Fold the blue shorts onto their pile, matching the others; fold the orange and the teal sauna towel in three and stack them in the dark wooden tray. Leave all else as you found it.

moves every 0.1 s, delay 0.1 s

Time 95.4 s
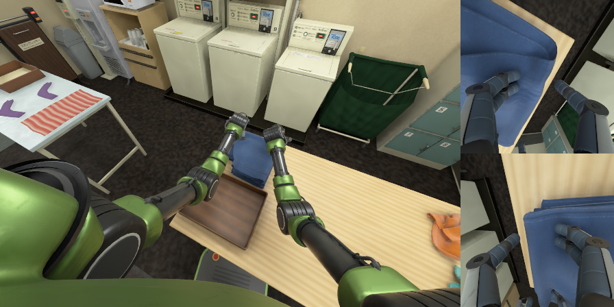C554 R567686401512596525456528415055t500463645i512536646m488535646e556641285 L525686423513596525516474595056t500537645i512465646m488464646e478636314 E514554

R500496499 L500495499i500492501
R500489499m500508501 L500488499
R500479499 L500479500i500495501
R500472499i500499500 L500472499500499500500m500501500
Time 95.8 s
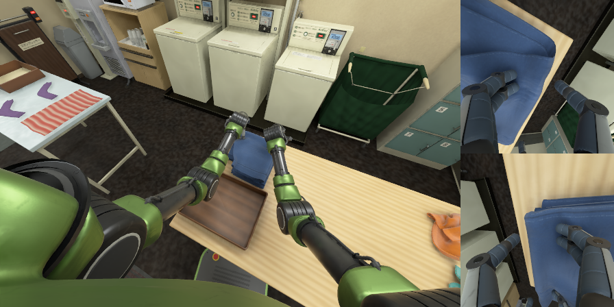C554 R567684400512596524456527414059t500463645i512538647m488540647e556641285 L525684423513596524516474595059t500537645i512459647m488463646e478636314 E514554

R501467498500501500500i500498500m500498500 L499468498499498500500i500504500
R503467495499502501500m500495499 L497467496498496500500i500506499
R506467491498503502500i500498500m500494499 L494467492498495500500i500506499
R509469486498503502500 L490468488498494500500m500501500
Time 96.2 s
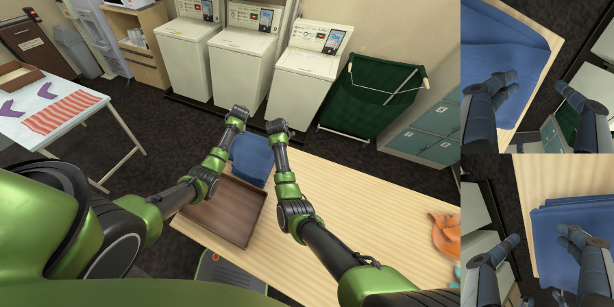C554 R568673400512596524455527415057t500463645i512537647m488539647e556640286 L524673423512597523513475596058t500537645i512462647m488464646e478636315 E514554

R512470480498503502500 L487470484497494500500i500502500
R515471474498503501500 L483471480497494500500
R518473469498503502500m500499500 L479473475497494500500
R520475465498503502500 L475475471497494500500
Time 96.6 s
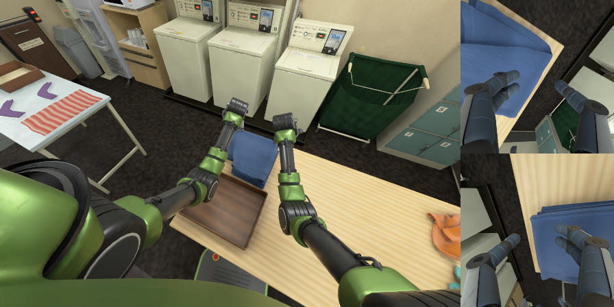C554 R572663393511597521451524416056t500463645i512536647m488536647e557641285 L519663417511597521506478597056t500537645i512464646m488464646e477637313 E514554

R523477460498503502500 L472478467497494500500
R526479455498503501500 L468480463497494500500
R528483450498503501500 L465483459497494500500
R530486447498503501500 L463486456497494500500
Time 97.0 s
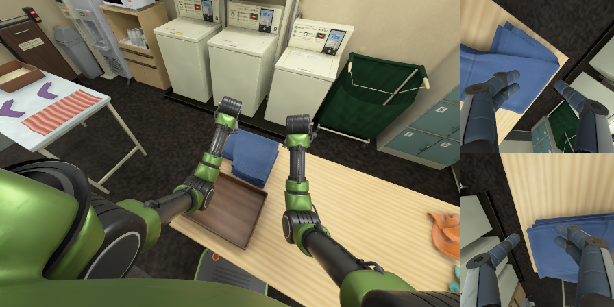C554 R580655378509598519448521418055t500463645i512536647m488536647e560645278 L509655406509598519499481598056t500537645i512464646m488464646e473642308 E514554

R529490447498503502500 L463490456497495500500
R526493451498503501500 L465493459497496500500
R522496459498502501500 L472496466497497501500
R517498469 L478498475498497501500
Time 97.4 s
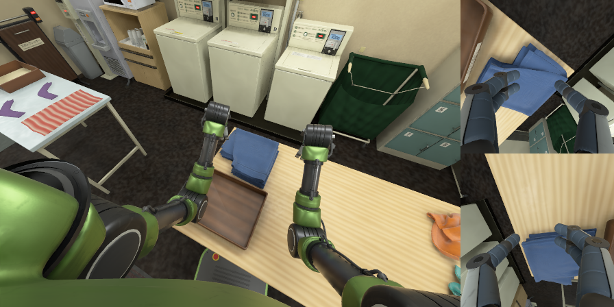C554 R589652361508598517444519419055t500463645i512536647m488536647e564650269 L496652392509598517493484598056t500537645i512464646m488464646e467648300 E514554

R510499482 L487499485
R504499491499501500500 L494500493
hold
hold
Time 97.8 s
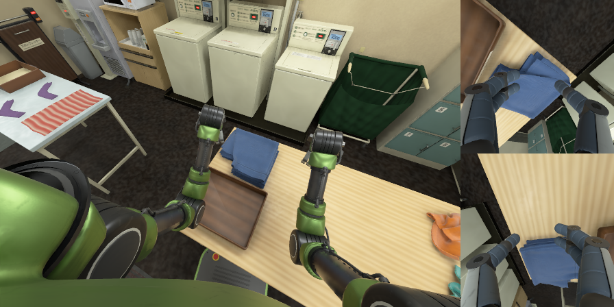C554 R593652355508598516443518419055t500463645i512536647m488536647e565652264 L491651387508598516491485598056t500537645i512464646m488464646e465651296 E514554

hold
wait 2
R500499499 L501498499
hold
R501499499
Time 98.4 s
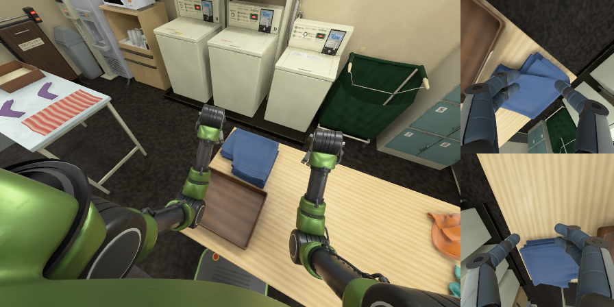C554 R593651354508598516443517420055t500463645i512536647m488536647e565652264 L492651387508598516491485598056t500537645i512464646m488464646e465651295 E514554

L500499498
R500499499
hold
L500499499
B500498499
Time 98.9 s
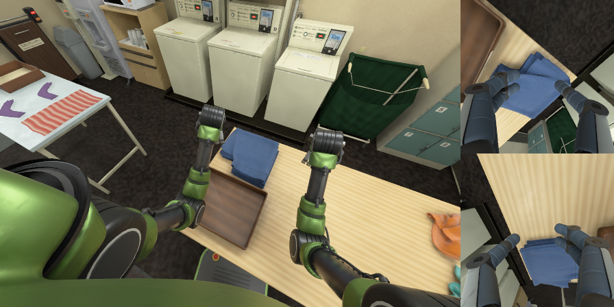C554 R593651354508598516443517420055t500463645i512536647m488536647e565652264 L492651387508598516491485598056t500537645i512464646m488464646e465651295 E514554

B499494497
B497487495
B495479492
B494472489
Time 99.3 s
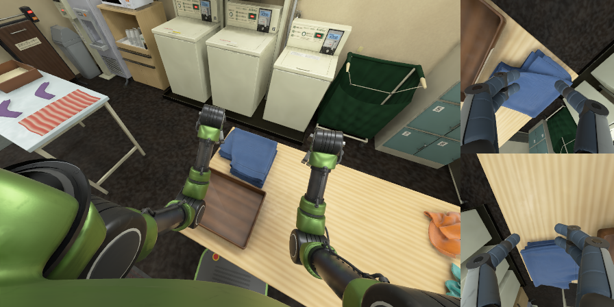C555 R593651354508598515443517420055t500463645i512536647m488536647e566652264 L492651386508598515491485598056t500537645i512464646m488464646e466650295 E514554

B492466486
B491460484
B490454481
B488449479
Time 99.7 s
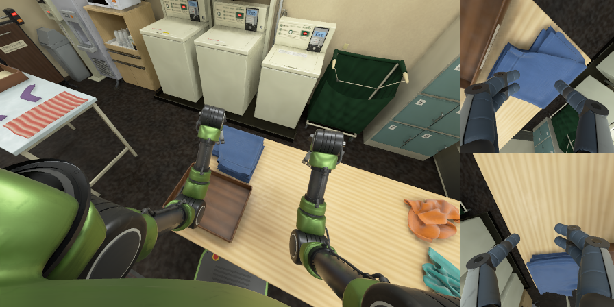C555 R593651354508598516443517420055t500463645i512536647m488536647e566652264 L492651386508598515491485598056t500537645i512464646m488464646e466650295 E514554

B486445477
B485441475
B485438473
B485435473
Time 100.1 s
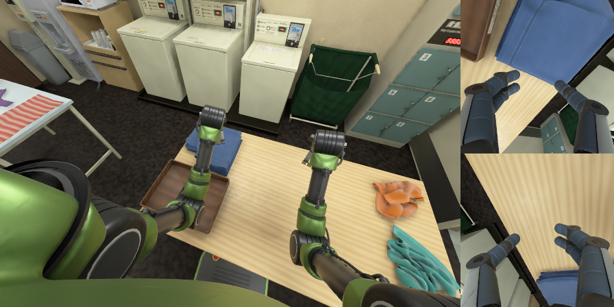C555 R594651352508598515443517420055t500463645i512536647m488536647e567652261 L493651385508598515491485598056t500537645i512464646m488464646e467651292 E514554

B484433473
B484432472
B484431472
B484430472
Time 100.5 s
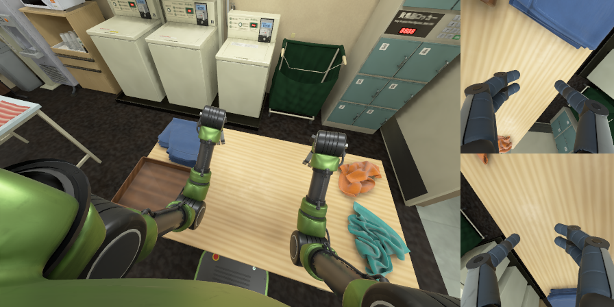C555 R594651351508598515443517420055t500463645i512536647m488536647e567653258 L493651383508599515491486599056t500537645i512464646m488464646e467651290 E514554

B484431473
B485434473
B485437474
B486439475
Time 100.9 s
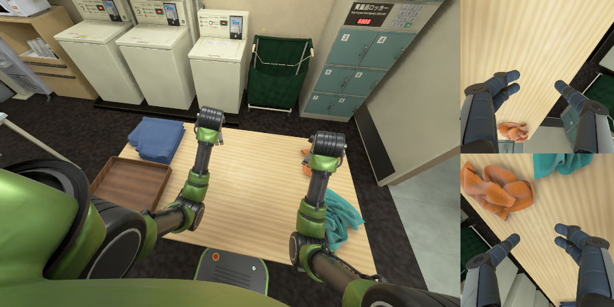C555 R591651350508598516443518420055t500463645i512536647m488536647e563653258 L490651382508598516491485598056t500537645i512464646m488464646e463651290 E514554

B487443476
B488447478
B489452480
B490457483
